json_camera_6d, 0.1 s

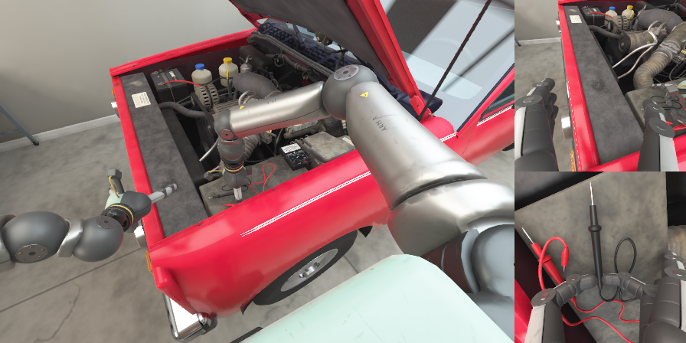R -75 79 786, -1 64 77, -24 -75 62, 4, tips 0 -13 128, 23 91 138, 0 9 130, -23 90 139. L -310 53 599, -13 -27 95, 99 -12 11, 126, tips 0 76 145, 23 -74 147, 0 -74 147, -23 -74 147. Base. Head -25 48. Camera 1648, 0 -67 -74
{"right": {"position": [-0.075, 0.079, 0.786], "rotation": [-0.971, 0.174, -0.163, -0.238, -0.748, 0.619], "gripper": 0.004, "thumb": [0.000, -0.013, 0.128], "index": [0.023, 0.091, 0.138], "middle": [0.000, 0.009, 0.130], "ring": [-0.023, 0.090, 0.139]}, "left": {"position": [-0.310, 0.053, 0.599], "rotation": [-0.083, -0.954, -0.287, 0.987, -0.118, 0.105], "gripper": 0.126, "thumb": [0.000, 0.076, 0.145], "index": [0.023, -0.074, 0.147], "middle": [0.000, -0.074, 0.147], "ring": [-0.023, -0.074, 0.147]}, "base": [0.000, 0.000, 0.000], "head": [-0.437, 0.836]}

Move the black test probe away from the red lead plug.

{"right": {"position": [-0.076, 0.069, 0.780], "rotation": [-0.971, 0.174, -0.163, -0.238, -0.746, 0.622], "gripper": 0.000, "thumb": [0.000, -0.010, 0.127], "index": [0.023, 0.092, 0.137], "middle": [0.000, 0.005, 0.127], "ring": [-0.023, 0.096, 0.135]}, "left": {"position": [-0.309, 0.053, 0.599], "rotation": [-0.083, -0.954, -0.287, 0.987, -0.117, 0.106], "gripper": 0.126, "thumb": [0.000, 0.076, 0.145], "index": [0.023, -0.074, 0.147], "middle": [0.000, -0.074, 0.147], "ring": [-0.023, -0.074, 0.147]}, "base": [0.000, 0.000, 0.000], "head": [-0.437, 0.836]}
